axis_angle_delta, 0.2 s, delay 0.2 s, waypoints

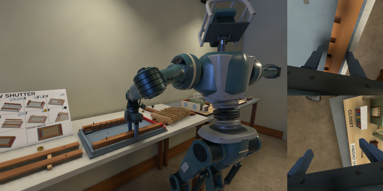R 329 -373 158, 0 0 -100, 95 32 0, 110. L 141 453 46, 0 0 -100, -96 -29 0, 56. Base. Camera -532 620 388, 93 -32 -19, -32 -95 0

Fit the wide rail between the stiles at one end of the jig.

right position: 0.0 0.0 0.1; rotation: 0.68 0.74 0.02 0.4
left position: 0.0 -0.2 3.6; rotation: 0.79 0.60 -0.14 0.5
base: 0.0 -0.1 0.0
